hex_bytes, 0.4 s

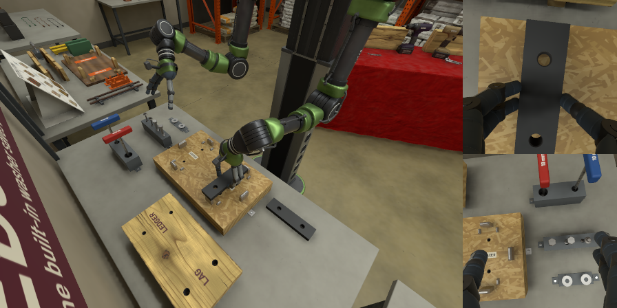R -279 462 734, -33 88 -33, -71 0 71, 126, tips 0 -75 146, 12 74 147, -12 74 147. L -11 604 442, -16 97 -17, -71 0 71, 45, tips 0 32 145, 12 -30 147, -12 -30 146. Base. Camera 1525, 1 73 68, 100 -2 0

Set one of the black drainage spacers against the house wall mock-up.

800800800800800800000800800800800800800800800800795CBA7E8800800800C30800800800800800800800800800800800800
